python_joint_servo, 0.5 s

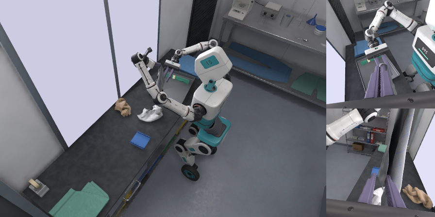R joints 128 29 -121 95 11 44 98, 424 90 335, -15 91 -39, 99 16 0, 26. L joints 127 31 -82 42 148 -112 -53, 457 156 522, -12 -76 -64, -99 15 1, 3. Torso joints 253. Base. Camera -290 1231 1639, 33 -53 -78, -81 -58 6
right.servo_j([2.242, 0.501, -2.106, 1.665, 0.192, 0.775, 1.711])
right.gripper.move(0.026)
left.servo_j([2.224, 0.547, -1.433, 0.731, 2.586, -1.960, -0.919])
left.gripper.move(0.003)
torso.move(0.253)
base.move(0.000, 0.000, 0.000)

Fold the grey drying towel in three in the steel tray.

right.servo_j([2.218, 0.515, -2.113, 1.678, 0.181, 0.767, 1.687])
left.gripper.move(0.005)
